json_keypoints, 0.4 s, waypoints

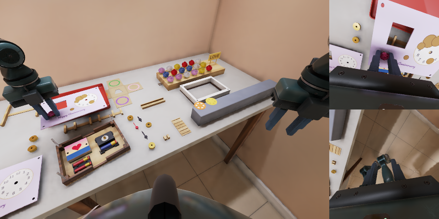R 335 -291 180, 1 0 -100, -34 -94 0, 36. L 445 385 114, 0 1 -100, 55 -84 -1, 20. Base. Head 0 44. Camera 111 0 457, 72 0 -69, 0 -100 0
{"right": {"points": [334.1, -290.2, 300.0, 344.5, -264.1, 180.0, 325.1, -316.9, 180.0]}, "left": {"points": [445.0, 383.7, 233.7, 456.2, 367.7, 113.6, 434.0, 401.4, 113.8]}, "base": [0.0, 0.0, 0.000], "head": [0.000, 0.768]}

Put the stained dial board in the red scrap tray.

{"right": {"points": [334.2, -290.2, 299.9, 344.6, -264.1, 179.9, 325.3, -316.9, 180.0]}, "left": {"points": [547.6, 461.0, 223.8, 556.0, 446.8, 103.7, 538.4, 477.0, 104.0]}}
